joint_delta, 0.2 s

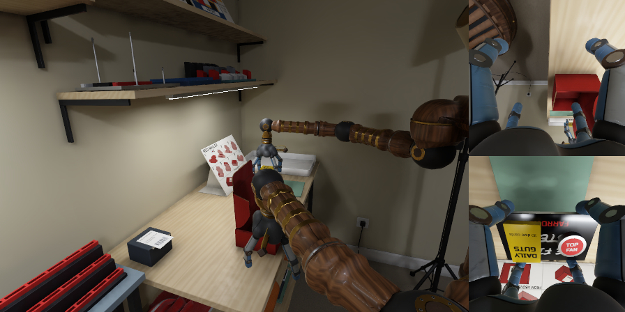R joints 73 88 -86 64 86 -93 -40, 654 -771 896, 0 -1 -100, 86 51 0, 155, tips 0 -90 180, 85 -3 179, -3 84 179, -83 2 179. L joints 34 86 -85 104 100 -78 -83, 628 -22 917, -11 -36 -93, 87 42 -27, 184, tips 0 102 179, 102 0 179, 0 -101 179, -102 0 179. Torso joints 194. Base. Camera 664 695 1439, 12 -95 -29, -99 -11 -4

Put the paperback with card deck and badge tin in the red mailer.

R536506507610514483573485t500513501i478508500m511481500r519488499 L500502502500501499501499t500500500i500500500m500500500r500500500 T498 B500500500
